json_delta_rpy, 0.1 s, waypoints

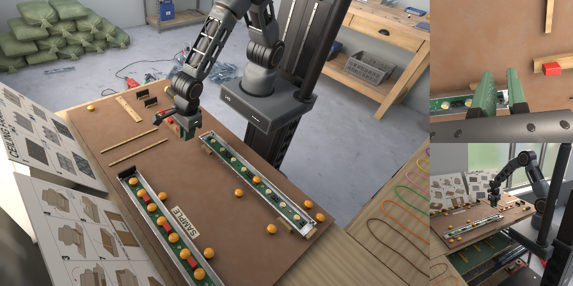R 485 72 88, 0 1 -100, 0 -100 -1, 18. Base. Camera 850 581 680, -50 -50 -71, -77 64 9

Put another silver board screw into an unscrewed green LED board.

{"arm": {"position": {"x": 8.8, "y": -32.6, "z": -0.4}, "rotation": {"roll": -0.2, "pitch": -0.2, "yaw": 1.0}}}
